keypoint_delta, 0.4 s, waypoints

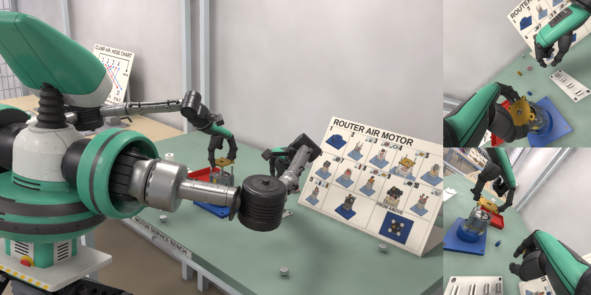R 165 602 1391, -10 94 31, -27 -33 90, 4, tips 15 33 125, 15 60 125, 6 43 74, -10 40 66, -21 39 59. L 3 569 1437, 0 100 0, -75 0 -66, 50, tips 15 -14 124, 24 -80 125, 6 -79 125, -10 -42 56, -22 -42 51. Base. Camera 722, 0 34 94, 100 -1 0

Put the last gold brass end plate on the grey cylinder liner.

R500500500498498504501501496t500500500i500501500m500500500r500500500l500500500 L499506499510501515490500493t501486498i499508499m500507499r500500500l501501501 B500500500
